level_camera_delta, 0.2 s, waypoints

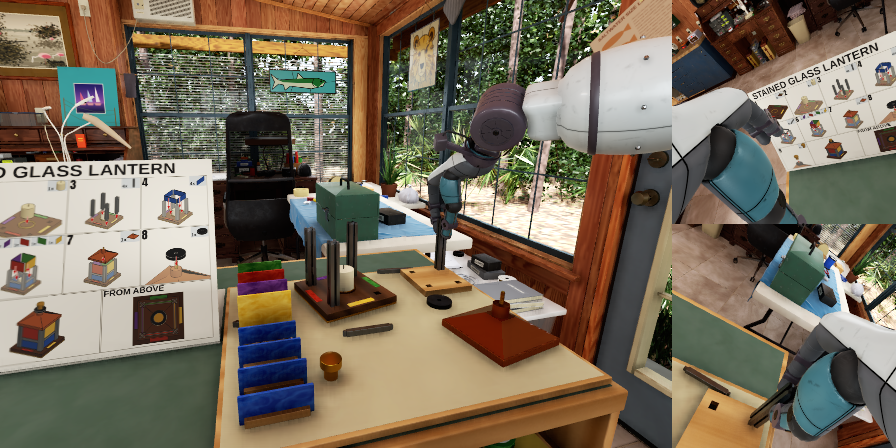R 223 195 705, 0 100 5, -15 -5 99, 4, tips 21 40 153, 24 76 155, 9 54 93. L -364 -37 259, 0 100 0, 57 0 -82, 119, tips 22 14 152, 30 -130 154, 6 -130 154. Base. Camera 311, 0 26 97, 100 0 0

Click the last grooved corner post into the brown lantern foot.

R500499500500500500496t500502500i500498500m500500500 L501500500 B500500500
